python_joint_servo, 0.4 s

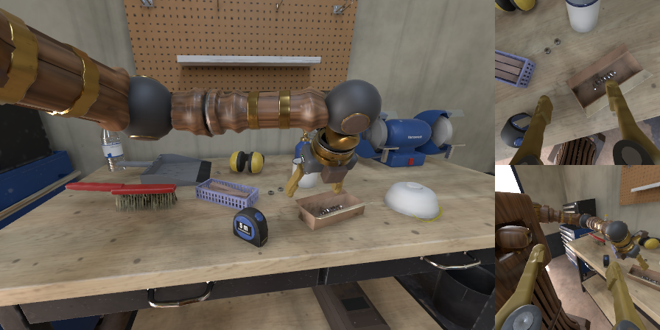R joints 132 18 5 103 -123 86 -125, 403 -98 296, -30 95 -7, 88 25 -41, 100. L joints 69 30 102 95 39 97 102, 567 187 96, 43 32 -84, 65 -76 4, 89. Torso joints 508. Camera 165 57 293, 74 58 -34, 61 -79 -1
right.servo_j([2.295, 0.312, 0.094, 1.800, -2.153, 1.509, -2.185])
right.gripper.move(0.100)
left.servo_j([1.203, 0.515, 1.777, 1.657, 0.676, 1.696, 1.779])
left.gripper.move(0.089)
torso.move(0.508)

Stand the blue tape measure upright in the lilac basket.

right.servo_j([2.296, 0.312, 0.094, 1.801, -2.153, 1.508, -2.185])
left.servo_j([1.167, 0.819, 1.700, 2.078, 0.576, 1.562, 1.654])
left.gripper.move(0.095)
